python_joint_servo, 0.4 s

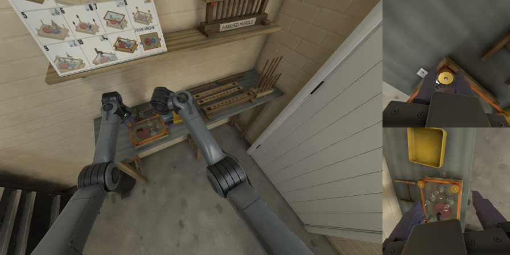R joints 62 -24 -16 44 -51 -87 134, 645 139 180, 30 15 -94, -76 -56 -33, 94. L joints 55 9 5 42 6 -98 40, 684 378 67, 0 1 -100, 84 -54 -1, 35. Torso joints 666. Base. Head 0 56. Camera 231 0 707, 56 0 -83, 0 -100 0
right.servo_j([1.076, -0.412, -0.282, 0.761, -0.887, -1.515, 2.346])
right.gripper.move(0.094)
left.servo_j([0.952, 0.160, 0.089, 0.737, 0.107, -1.702, 0.707])
left.gripper.move(0.035)
torso.move(0.666)
base.move(0.000, 0.000, 0.000)
head.move(-0.002, 0.978)

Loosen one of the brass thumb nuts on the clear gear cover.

left.servo_j([0.970, 0.184, 0.174, 0.701, -0.332, -1.693, 0.136])
